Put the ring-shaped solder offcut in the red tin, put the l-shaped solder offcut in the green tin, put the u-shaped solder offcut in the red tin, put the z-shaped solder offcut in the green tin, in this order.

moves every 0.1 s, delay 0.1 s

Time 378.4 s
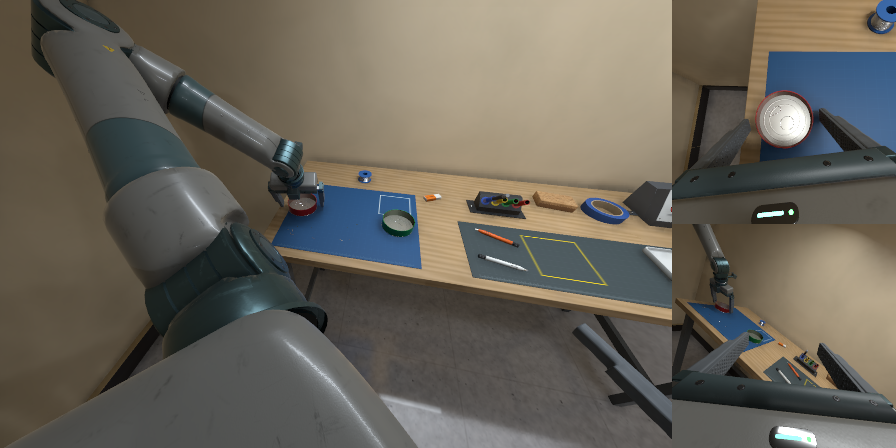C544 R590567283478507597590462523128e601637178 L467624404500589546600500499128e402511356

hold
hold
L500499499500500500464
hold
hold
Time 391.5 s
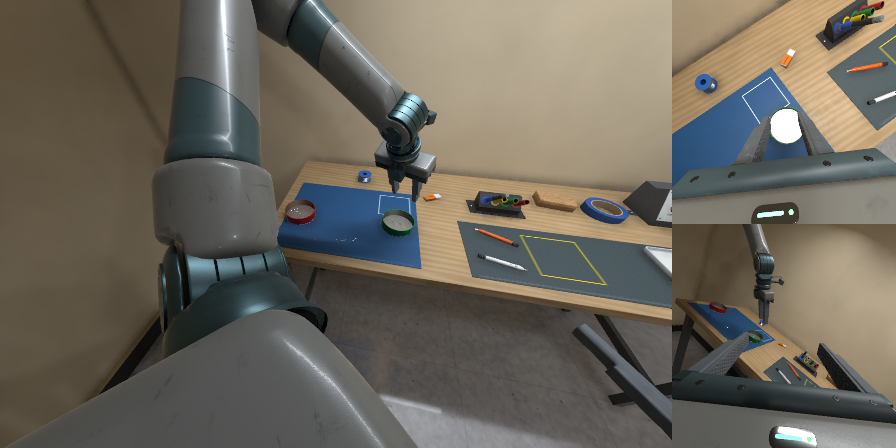C544 R590567283478507597590462523128e601637178 L546596381529588536578500438050e457488367

hold
hold
L500499499
hold
hold
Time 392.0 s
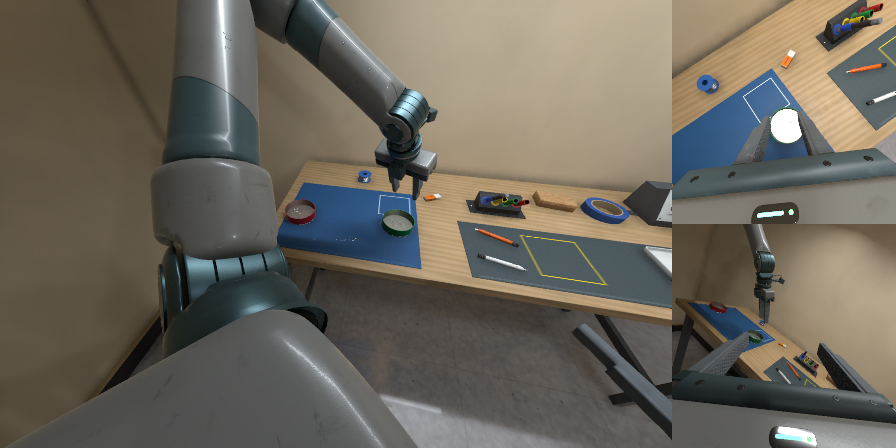C544 R590567283478507597590462523128e601637178 L546595381529588537578500438050e457488367

hold
hold
hold
hold
hold
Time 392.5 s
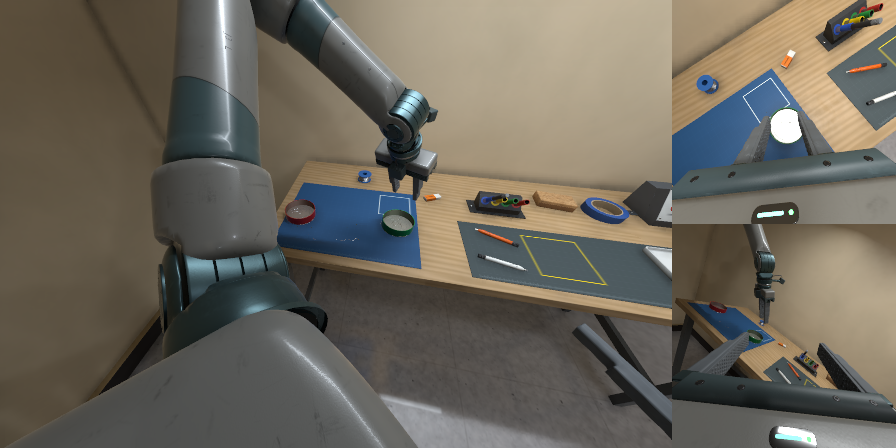C544 R590567283478507597590462523128e601637178 L546595381529588537578500438050e457488367

done
